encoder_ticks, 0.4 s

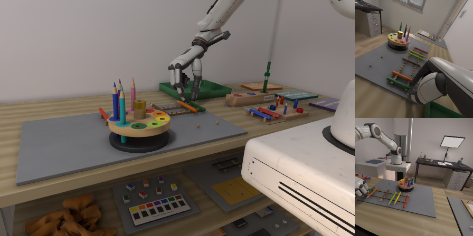R joints 14 56 65 -115 -101 104, 647 -27 43, -26 1 -96, 4 100 0, 5, tips 21 48 177, 22 85 178, 9 62 106, -14 57 93, -31 55 84. Torso joints 506. Base. Camera -51 464 273, 79 -50 -35, -52 -85 4
2205,2682,2782,738,897,3230,5,21,48,177,22,85,178,9,62,106,-14,57,93,-31,55,84,506,0,0,2048

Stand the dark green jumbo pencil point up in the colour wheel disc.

2205,2686,2790,728,920,3215,5,22,48,177,23,85,178,9,61,105,-14,58,93,-30,55,84,507,0,0,2048
